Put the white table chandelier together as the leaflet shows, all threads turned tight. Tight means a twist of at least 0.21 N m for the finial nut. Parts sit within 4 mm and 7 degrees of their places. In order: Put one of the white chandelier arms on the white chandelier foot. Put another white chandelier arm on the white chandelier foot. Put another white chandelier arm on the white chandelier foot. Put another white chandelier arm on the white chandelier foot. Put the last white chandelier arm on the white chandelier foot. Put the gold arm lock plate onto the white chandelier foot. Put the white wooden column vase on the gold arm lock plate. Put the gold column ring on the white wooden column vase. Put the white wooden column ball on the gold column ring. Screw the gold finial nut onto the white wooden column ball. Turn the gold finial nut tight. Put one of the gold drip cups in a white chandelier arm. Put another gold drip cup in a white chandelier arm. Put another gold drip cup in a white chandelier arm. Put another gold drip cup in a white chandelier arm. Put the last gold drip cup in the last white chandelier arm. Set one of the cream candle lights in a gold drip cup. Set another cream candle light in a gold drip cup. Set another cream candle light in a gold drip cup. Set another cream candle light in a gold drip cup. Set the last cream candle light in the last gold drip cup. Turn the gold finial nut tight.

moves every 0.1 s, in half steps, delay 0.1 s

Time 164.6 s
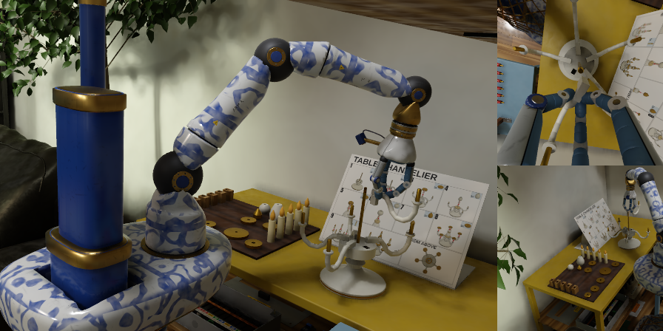C514 R590586519490599509585504553008t500483646i507506643m493505643e516509518

R503590459494504499500t500518490i498488496m501490497
R502584480496504498500m502490497
R501564492t500519490
R499538498499502498500
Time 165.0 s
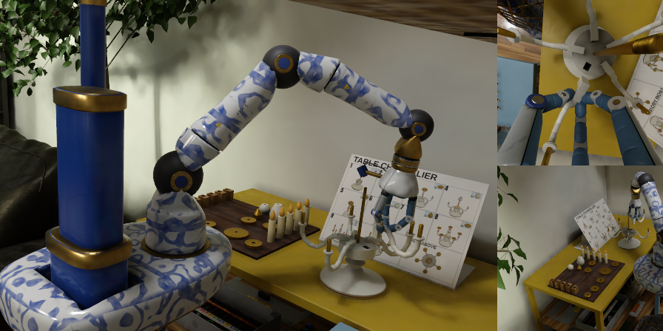C514 R591605513491599507586504550008t500483646i507506644m493505643e521512518

R498514501m501490497
Rt500516492i499490497m499492498
Rt500513494i501493499m498494500
hold
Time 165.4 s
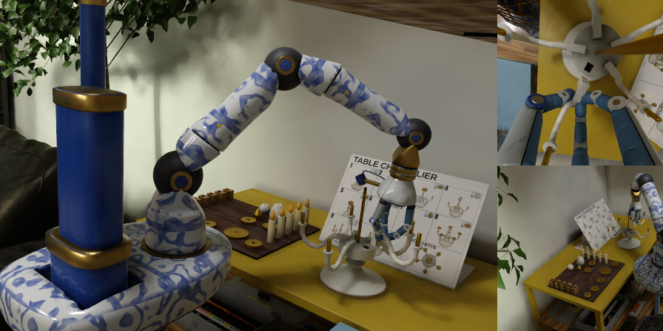C514 R591606513491599507586504550008t500482646i507506644m493505644e521513518

R497500505m498494499
R491502515
R487506521
R485510525500502497500i501493499
